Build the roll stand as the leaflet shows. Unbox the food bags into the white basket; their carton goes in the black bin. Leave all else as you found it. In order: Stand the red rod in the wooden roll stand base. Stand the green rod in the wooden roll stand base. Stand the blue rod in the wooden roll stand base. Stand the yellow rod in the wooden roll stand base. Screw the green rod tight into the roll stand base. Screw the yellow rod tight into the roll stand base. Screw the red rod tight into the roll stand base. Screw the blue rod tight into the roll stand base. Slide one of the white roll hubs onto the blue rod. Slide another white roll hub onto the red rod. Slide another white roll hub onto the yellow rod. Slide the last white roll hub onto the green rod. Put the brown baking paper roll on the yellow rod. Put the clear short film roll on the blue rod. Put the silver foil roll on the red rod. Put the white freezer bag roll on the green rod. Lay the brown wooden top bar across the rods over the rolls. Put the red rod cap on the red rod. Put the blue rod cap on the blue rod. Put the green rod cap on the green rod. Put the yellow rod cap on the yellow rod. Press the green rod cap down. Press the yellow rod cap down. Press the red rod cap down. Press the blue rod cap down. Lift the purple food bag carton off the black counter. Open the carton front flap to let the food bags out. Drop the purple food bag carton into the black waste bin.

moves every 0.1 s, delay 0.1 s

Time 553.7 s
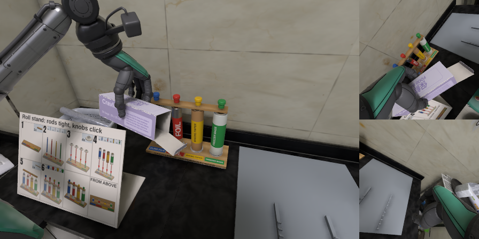C534 R606565277499600500557500582014t515526624i515567625m506544574r490540566l478539560e615538177 L470554341485596478443473422048t515485624i521423625m504423625r488423622l472424609e398546305 E525530

B500495488
B500491482
B500488476
B500485470
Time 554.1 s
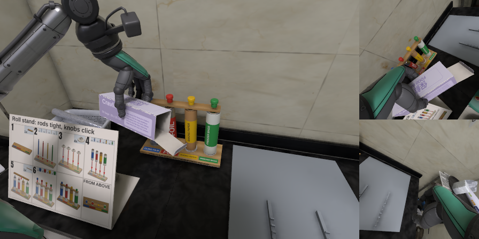C534 R606565277499600500557500582014t515526624i515567625m506544574r490540566l478539560e616538177 L470554341485596478443473422048t515485624i521423625m504423625r488423622l472424609e399546305 E525530

B499483463
B499480458
B499477452
B499475447
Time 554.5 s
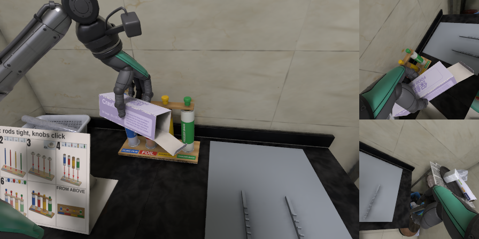C534 R606565277499600500557500582014t515526624i515567625m506544574r490540566l478539560e616538179 L470554341485596478443473422048t515485624i521423625m504423625r488423622l472424609e396546303 E525530

B499473442
B499471437
B498468432
B497466428
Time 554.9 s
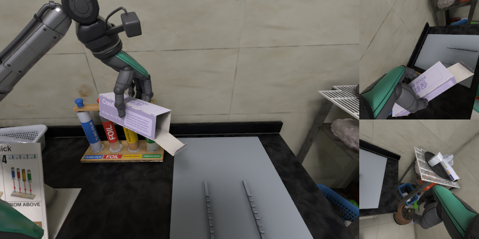C534 R606565277499600500557500582014t515526624i515567625m506544574r490540566l478539560e615538180 L470554341485596478443473423048t515485624i521423625m504423625r488423622l472424609e395546303 E525530

B497464425
B498463422
B498462418
B497461416
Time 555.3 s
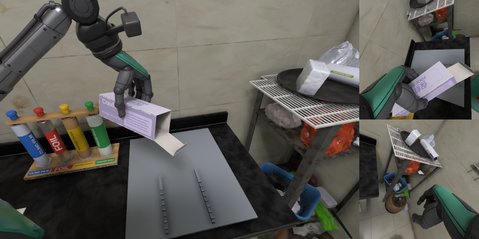C534 R606565277499600500557500582014t515526624i515567625m506544574r490540566l478539560e615538177 L470554341485596478443473422048t515485624i521423625m504423625r488423622l472424609e398546305 E525530

B497459414
B497458412
B497458410
B496458410
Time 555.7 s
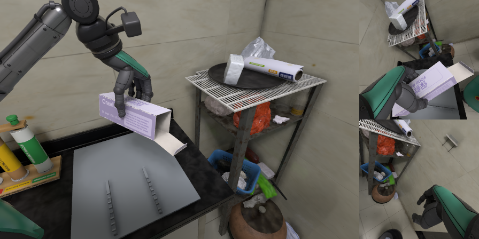C534 R606565277499600500557500582014t515526624i515567625m506544574r490540566l478539560e615538176 L470554341485596478443473423048t515485624i521423625m504423625r488423622l472424609e398546305 E525530

B496458410
B497457410
L499499499 B497458410
B497458411
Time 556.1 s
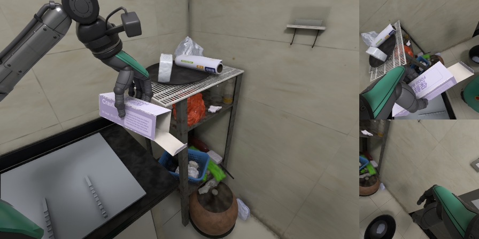C534 R606565277499600500557500582014t515526624i515567625m506544574r490540566l478539560e615538177 L470554341485596478443473422048t515485624i521423625m504423625r488423622l472424609e398546305 E525530

B497459412
B497460415
B497461417
B497462420
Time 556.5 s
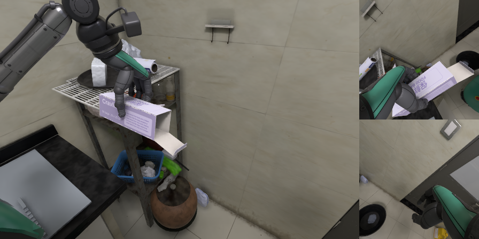C534 R606565277499600500557500582014t515526624i515567625m506544574r490540566l478539560e615538181 L470554341485596478443473423048t515485624i521423625m504423625r488423622l472424609e394546303 E525530

B498464423
B498466426
B498467430
B498469434
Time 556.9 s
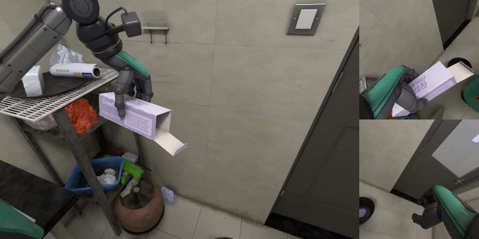C534 R606565277499600500557500582014t515526624i515567625m506544574r490540566l478539560e615538180 L470554341485596478443473423048t515485624i521423625m504423625r488423622l472424609e395546303 E525530

B498471440
B499474444
B499476449
B499479454
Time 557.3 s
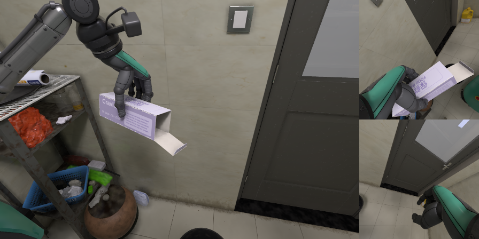C534 R606565278499600500557500582014t515526624i515567625m506544574r490540566l478539560e615538177 L470554341484596478443473422048t515485624i521423625m504423625r488423622l472424609e398546305 E525530

B499481461
B500484467
B500487472
B500490478
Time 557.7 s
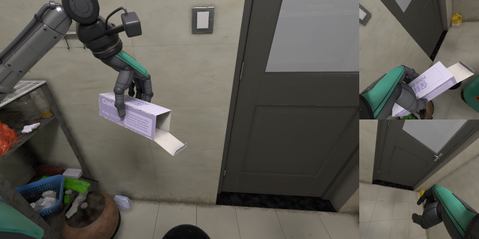C534 R606565278499600500557500582014t515526624i515567625m506544574r490540566l478539560e615538177 L470554341484596478443473422048t515485624i521423625m504423625r488423622l472424609e398546305 E525530

B500493485
B500496492
hold
hold
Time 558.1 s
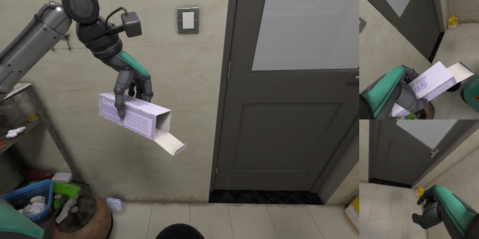C534 R606565277499600500557500582014t515526624i515567625m506544574r490540566l478539560e615538177 L470554341485596478443473422048t515485624i521423625m504423625r488423622l472424609e398546305 E525530

hold
hold
hold
Lt500476495i501512498l499502500
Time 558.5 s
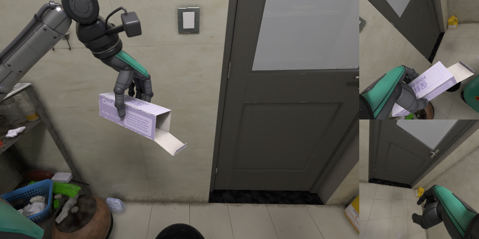C534 R606565277499600500557500582014t515526624i515567625m506544574r490540566l478539560e615538177 L470554341485596478443473422048t515485624i521423625m504423625r488423622l472424609e398546305 E525530

R500502500 L500502500
R500506500e500505500 L500506500e501508502
R500511500e500509500 L500511500e502515503
R500517501e501513500 L500517501e503521504
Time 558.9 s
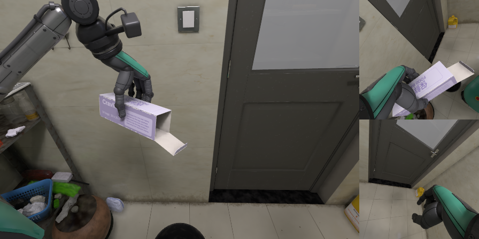C535 R606565276499600500557500582014t515526624i515567625m506544574r490540566l478539560e615536176 L470554340485596478443473422048t515485624i522423625m504423625r488423622l471424609e398546304 E525530

R500519501e500513499 L501519502e502522504
R500524500e499513498 L501524501499500500500e501525504
R500528500499500500500e498511497 L500528500e499526502
R500528500e498509497 L499528500e498525501
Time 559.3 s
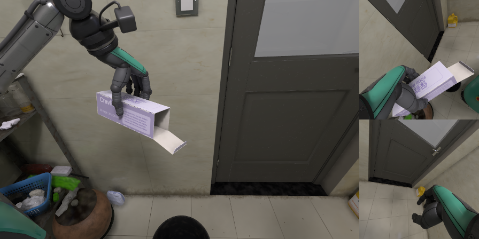C536 R604566273499600499557501582014t515526624i515567625m506544574r490540566l478539560e613531171 L468554337485596477443473423048t515485624i522423625m504423625r488423622l471424609e396545301 E525530

R500526500e497509497 L500524500e499524502
R500521500e497509497 L500521500t499476495i499512498l501502500e500523504
R500522500500500501500e497510498 L500522500e500523504
R500523500e496510498 L500523500e500523504
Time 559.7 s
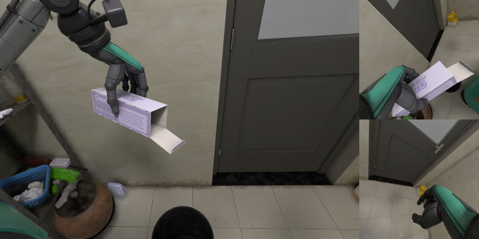C538 R602565270499600499556501583014t515526624i515567625m506544574r490540566l478539560e610525167 L466553333485596477443473422048t515485624i521423625m504423625r488423622l472424609e394545298 E525530

R500523500e496510498 L500523500e500523504
R500520500e496511499 L500520500e501522505
R500520500e496511499 L500520500499500501500e500521504
R500519500e496511499 L500519500e500519504
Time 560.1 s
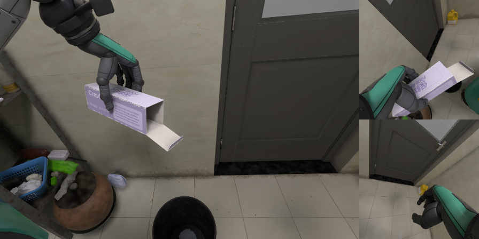C541 R600563266499600499556501583014t515526624i515567625m506544574r490540566l478539560e606519162 L464551329484596477444472422048t515485624i521423625m504423625r488423622l472424609e391544295 E525530

R500518500e495511499 L500517500e500519504
R500520500499500500500e495512499 L500519500e499520503
R500521500e494514499 L500520500e499522503
R501522500e494517499 L500522500e499523503
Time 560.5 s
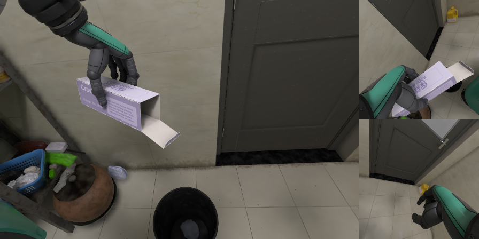C544 R597559261499600499555502583014t515526624i515567625m506544574r490540566l478539560e602511157 L461548323484596476444472422048t515485624i521423625m504423625r488423622l472424609e388539290 E525530

R501521500e494518499 L500520500e499523504
R501526502499500501500e497520503 L500521500e499522503
R502532504497500502500e501523508 L499521500e499522503
R502540506496500502500e505526513 L500522500e499524503
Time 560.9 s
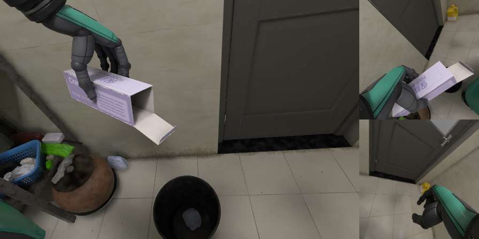C547 R595558257497600496555505584014t515526624i515567625m506544574r490540566l478539560e599506153 L457543317484596476445472422048t515485624i521423625m504423625r488423622l472424609e385535285 E525530

R503542507496500502500e507526514 L500522500e498522501
R503539506496500502500e507524514 L500520499e498519500
R502534505496500502500e505523512 L500517499e499519502
R502539505495500502500e506526514 L500519499e501526505
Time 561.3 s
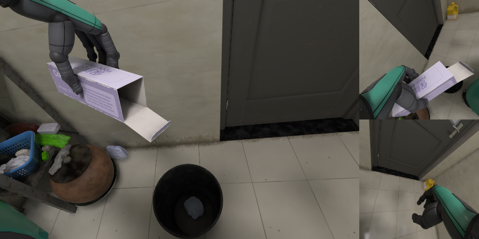C549 R594561255495599491554510584014t515526624i515567625m506544574r490540566l478539560e600505154 L455539312485596476445472421048t515485624i521423625m504423625r488423622l472424609e382532280 E525530

R502543506495500502500e506528515 L499520499500500500500e504534510
R503539505496500502500e505528513 L499518499500500500500e504532510
R502529504497500501500e502524509 L499512499e501520505
R501519501498500501500e501516507 L499507498501500500500e499509500
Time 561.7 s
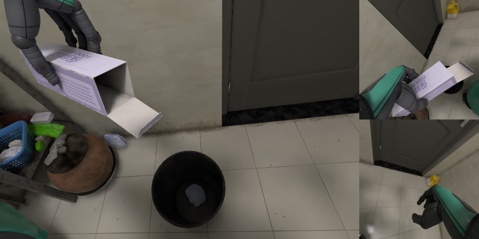C553 R591561251492599485552517584014t515526624i515567625m506544574r490540566l478539560e600499154 L450531304485596477447473420048t515485624i521423625m504423625r488423622l472424609e379527274 E525530

R500510500e500508504 L499503498e499504499
Re500501502 L500499499e500501499
L500500499e500501501
Le500502501
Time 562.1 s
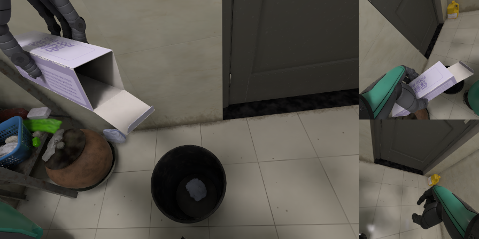C554 R591561251492598484552517584014t515526624i515567625m506544574r490540566l478539560e600500154 L450529303485596478447473420048t515485624i521423625m504423625r488423622l472424609e379526273 E525530

Le500502501
Le500500500
Le499501499
hold
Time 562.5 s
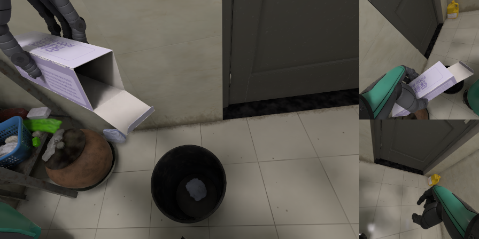C553 R591561251492598484552518584014t515526624i515567625m506544574r490540566l478539560e600500154 L450529303485596477447473420048t515485624i521423625m504423625r488423622l472424609e379526273 E525530

R500500500 L503511508500498500500e502509504
L508526521500496500500e501510503
L511539530500494500500e500507500
L512543533500492500500e500506501
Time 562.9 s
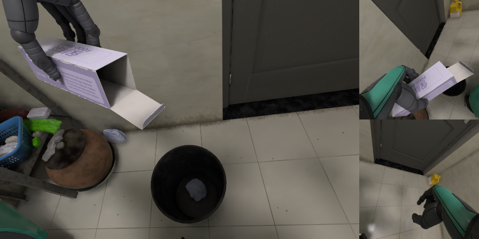C554 R591561251492598484552518584014t515526624i515567625m506544574r490540566l478539560e600500154 L452538309487596476451473417048t515485624i521423625m504423625r488423622l472424609e379528274 E525530

L513543532501490500500e506514509
L515544531501489499500e512525515
L516547527501487499500e512527513
L516550520501484500500e511525510
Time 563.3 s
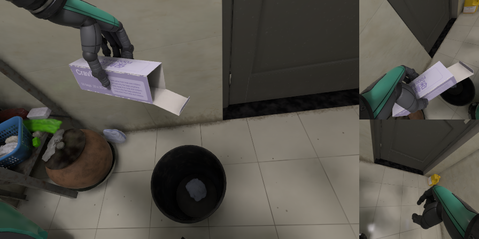C554 R591561251492598484552518584014t515526624i515567625m506544574r490540566l478539560e600500154 L458556322491596474464473411048t515485624i521423625m504423625r488423622l472424609e383537278 E525530

L514552509501483500500
L511553497501484500500
L507554488501487500500
L505553483501490500500
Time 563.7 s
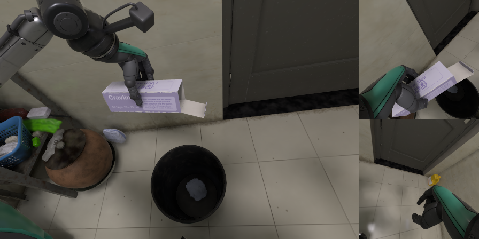C554 R591561251492598484552518584014t515526624i515567625m506544574r490540566l478539560e600500154 L463581321497596473486473405048t515485624i521423625m504423625r488423622l472424609e384542278 E525530

L503552481500492500500
L502552480500493500500
L501552480500494500500
L500552480500495500500
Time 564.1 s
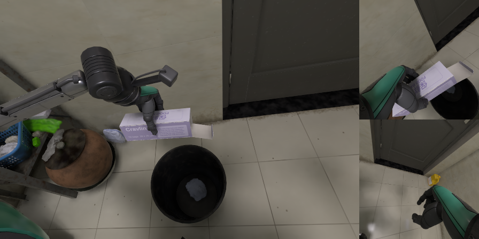C554 R591561251492598484552518584014t515526624i515567625m506544574r490540566l478539560e600500154 L464602313500596473495473404048t515485624i521423625m504423625r488423622l472424609e382545274 E525530

L500552480500495499500
L499552480500495500500
L499552480500495500500
L499552481501496500500
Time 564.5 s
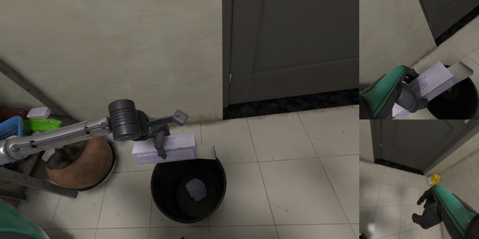C554 R591561251492598484552518584014t515526624i515567625m506544574r490540566l478539560e600500154 L464621306502596472501472404048t515485624i521423625m504423625r488423622l472424609e382552270 E525530

L500553483501497500500
L500553487500498500500
L500549492500498500500
L500541496
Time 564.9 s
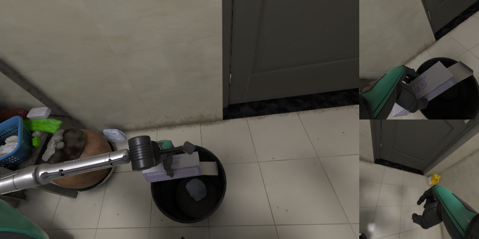C554 R591561251492598484552518584014t515526624i515567625m506544574r490540566l478539560e600500154 L464645300503596473504473404048t515485624i521423625m504423625r488423622l472424609e385563264 E525530

L500526499
L500511500
hold
hold
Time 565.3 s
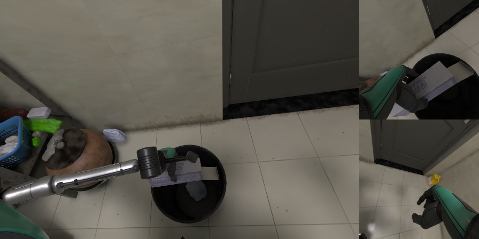C554 R591561251492598484552518584014t515526624i515567625m506544574r490540566l478539560e600500154 L464650300503596473504473404048t515485624i521423625m504423625r488423622l472424609e387567263 E525530

L499518500
L498536500
L499548499
L500550500
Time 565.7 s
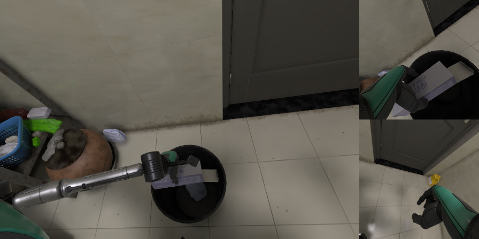C554 R591561251492598484552518584014t515526624i515567625m506544574r490540566l478539560e600500154 L463662300502596473505473404048t515485624i521423625m504423625r488423622l472424609e390573260 E525530

L500551500
L500551500e521521495
L500550500
L500550500
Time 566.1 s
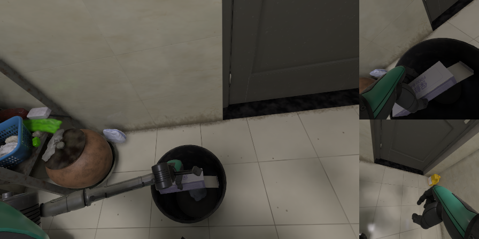C554 R591561251492598484552518584014t515526624i515567625m506544574r490540566l478539560e600500154 L464684300502596473504472404048t515485624i521423625m504423625r488423622l472424609e399582258 E525530

L500551499
L500550500
L500548500
L500544500t498476495m500507498r501503500
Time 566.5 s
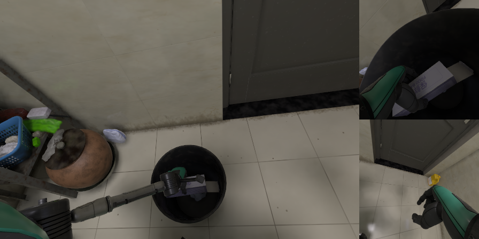C554 R591561251492598484552518584014t515526624i515567625m506544574r490540566l478539560e600500154 L464705300503596472504472404048t515485624i521423625m504423625r488423622l472424609e413591256 E525530

L499535500
L500526500
L498514500
hold
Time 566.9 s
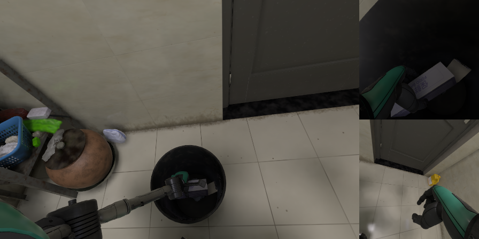C554 R591561251492598484552518584014t515526624i515567625m506544574r490540566l478539560e600500154 L464716299503596472504472404048t515485624i521423625m504423625r489423622l472424609e424595256 E525530

hold
L499500500
hold
hold
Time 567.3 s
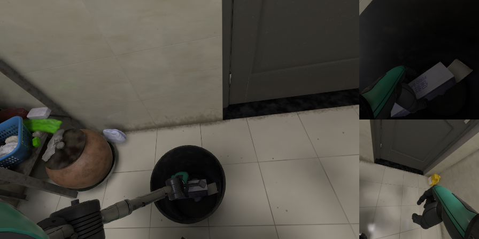C554 R591561251492598484552518584014t515526624i515567625m506544574r490540566l478539560e600500154 L464716299502596473504473404048t515485624i521423625m504423625r489423622l472424609e424595255 E525530

L500498500t498485498i500507499m500504499r500502500l500501500
Lt500498500i500501500m500501500r500501500l500501500e495498503
L499498500t500501500i500499500m500499500r500499500l500499500
Lt500501500i500498500m500498500r500498500l500498500
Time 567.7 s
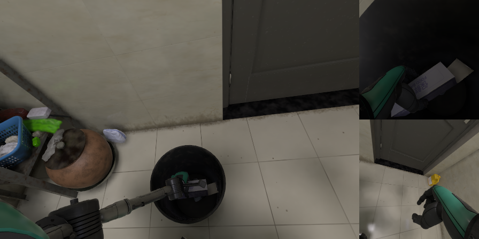C554 R591561251492598484552518584014t515526624i515567625m506544574r490540566l478539560e600500154 L463715299502596473504473404052t516488625i521421625m504422625r488422622l472424609e423595256 E525530

L500499500t500501500i500498500m500498500r500497500l500497500
Lt500501500i500498500m500498500r500497500l500497500
Lt500506499i500493500m500493500r500492500l500490500
Lt500510499i500489500m500489500r500488500l500485499
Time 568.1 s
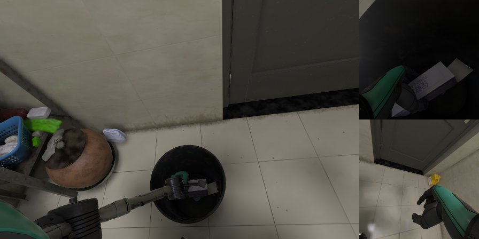C554 R591561251492598484552518584014t515526624i515567625m506544574r490540566l478539560e600500154 L463715299502596473504473404057t516490624i521418625m503418625r488418622l472418609e423595256 E525530

L500493500t500508500r499490500
L500483500
L500470500l500499500
L500460499
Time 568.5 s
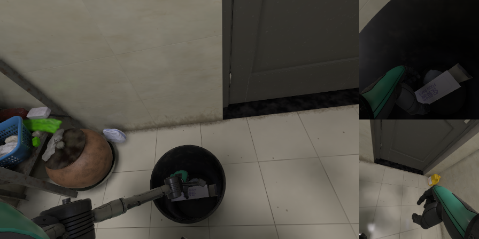C554 R591561251492598484552518584014t515526624i515567625m506544574r490540566l478539560e600500154 L464707300502596473505473404074t515498624i521409625m503409625r488408622l472406608e416592256 E525530

L500453500
L500449500e465479504
L500448499e468477506
L499448499e471477506
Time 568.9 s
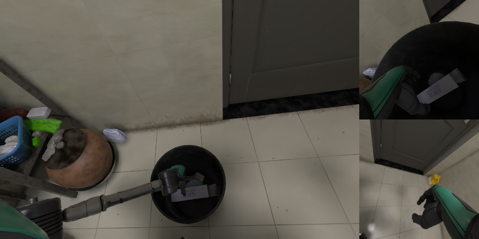C554 R591561251492598484552518584014t515526624i515567625m506544574r490540566l478539560e600500154 L463686300502596474505473404074t515498624i521409625m503409625r487408622l472407608e402585257 E525530

L500449500e475477506
L500449500e477477508
L500448500
L500448500
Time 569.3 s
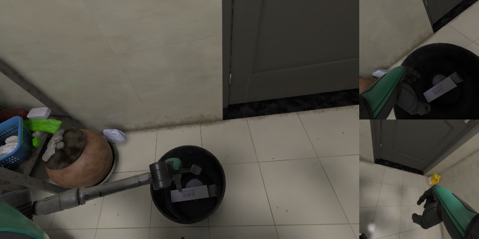C554 R591561251492598484552518584014t515526624i515567625m506544574r490540566l478539560e600500154 L463668300503596474505474404074t515498624i521409625m503409625r487408622l472407608e392575260 E525530

L500448500
L500450500
L500464500
L500483500
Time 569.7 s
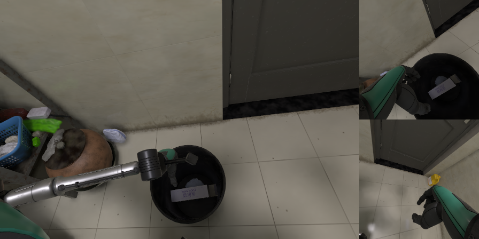C554 R591561251492598484552518584014t515526624i515567625m506544574r490540566l478539560e600500154 L463648300503596474504474404074t515498624i521409625m503409625r487408622l472407608e386566262 E525530

hold
hold
hold
hold
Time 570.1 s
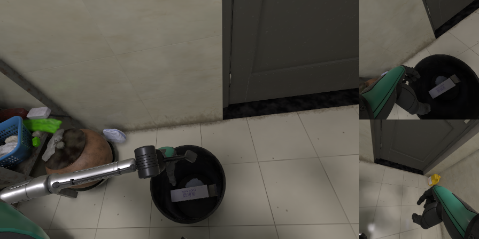C554 R591561251492598484552518584014t515526624i515567625m506544574r490540566l478539560e600500154 L463648300503596473504473404074t515498624i521409625m503409625r487408622l472407608e386566263 E525530

hold
hold
hold
hold
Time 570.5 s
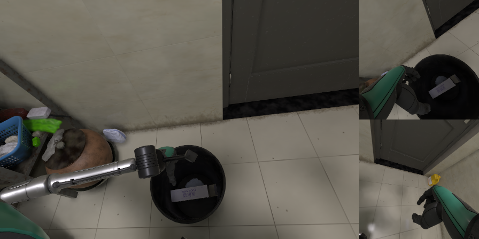C554 R591561251492598484552518584014t515526624i515567625m506544574r490540566l478539560e600500154 L463648300503596473504473404074t515498624i521409625m503409625r487408622l472407608e386566263 E525530

hold
hold
hold
hold
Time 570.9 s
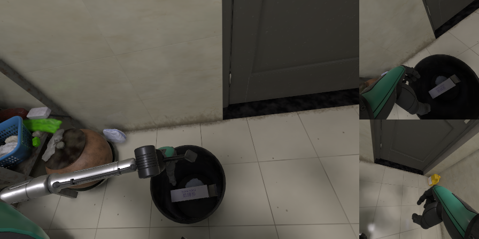C554 R591561251492598484552518584014t515526624i515567625m506544574r490540566l478539560e600500154 L463648300503596473504473404074t515498624i521409625m503409625r487408622l472407608e386566263 E525530

done
